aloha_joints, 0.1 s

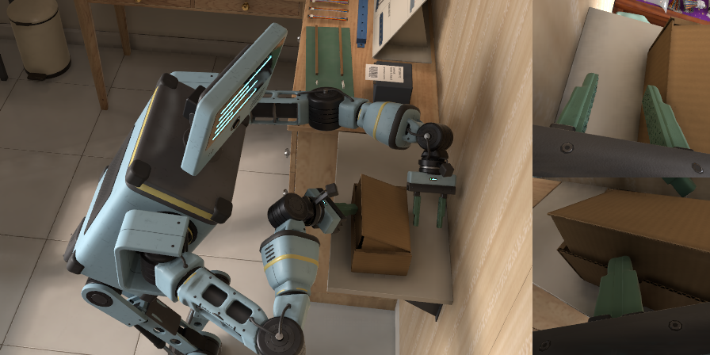R joints 115 37 -76 136 -141 72 67, 487 -19 106, 73 52 -45, 58 -81 0, 0. L joints 122 6 -74 40 -64 77 -56, 675 -25 90, 1 -70 -71, -100 -2 0, 45. Torso joints 373. Base. Camera 393 -1141 1417, -7 67 -74, 99 11 1
[2.135, 0.113, -1.298, 0.704, -1.114, 1.338, -0.982, 0.41, 2.015, 0.645, -1.320, 2.371, -2.454, 1.260, 1.175, 0.00, 0.373, 0.000, 0.000, 0.000]

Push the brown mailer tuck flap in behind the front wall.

[2.182, 0.198, -1.285, 0.897, -1.115, 1.310, -0.825, 0.27, 2.018, 0.640, -1.318, 2.364, -2.440, 1.263, 1.172, 0.00, 0.373, 0.000, 0.000, 0.000]
